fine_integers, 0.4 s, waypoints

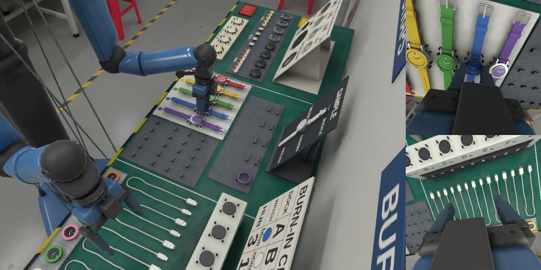R 526 -228 192, 39 0 -92, -2 -100 0, 94. L 423 340 33, 0 0 -100, 7 -100 0, 35. Camera 796 -383 858, -29 56 -78, 88 48 2
52624,-22761,19160,30790,-263,6190,9400,42346,34004,3336,31396,1084,14,3530

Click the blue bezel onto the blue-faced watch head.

52683,-22706,19097,30785,-262,6163,9400,42341,33991,1853,31382,1068,-5,3529
